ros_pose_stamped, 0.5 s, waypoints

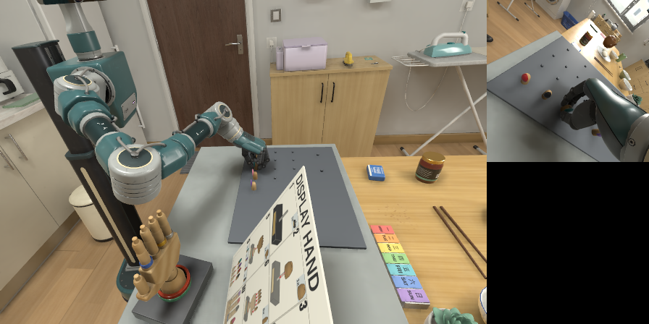R 532 -132 26, 1 -1 -100, 100 -8 1, 9, tips 15 35 124, 24 58 125, 6 59 125, -10 40 59, -21 40 54. Base. Camera 498 -838 513, -1 83 -55, 100 -5 -9
pose: {position: {x: 0.5318, y: -0.1324, z: 0.0259}, orientation: {x: 0.736, y: 0.677, z: 0.001, w: 0.004}}
gripper: {position: 0.0086}
thumb: {thumb_x: 0.0151, thumb_y: 0.0348, thumb_z: 0.1237}
index: {index_x: 0.0237, index_y: 0.0575, index_z: 0.1252}
middle: {middle_x: 0.0063, middle_y: 0.0594, middle_z: 0.1249}
ring: {ring_x: -0.0096, ring_y: 0.0404, ring_z: 0.0594}
little: {little_x: -0.0210, little_y: 0.0401, little_z: 0.0539}
base: {forward: 0.0000, left: 0.0000, turn_left: 0.000}

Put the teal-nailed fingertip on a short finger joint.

pose: {position: {x: 0.5163, y: -0.1626, z: 0.0840}, orientation: {x: 0.744, y: 0.668, z: 0.001, w: 0.004}}
gripper: {position: 0.0000}
thumb: {thumb_x: 0.0161, thumb_y: 0.0408, thumb_z: 0.1227}
index: {index_x: 0.0228, index_y: 0.0529, index_z: 0.1238}
middle: {middle_x: 0.0063, middle_y: 0.0569, middle_z: 0.1240}
ring: {ring_x: -0.0101, ring_y: 0.0417, ring_z: 0.0568}
little: {little_x: -0.0210, little_y: 0.0413, little_z: 0.0515}
base: {forward: -0.0001, left: 0.0002, turn_left: 0.000}
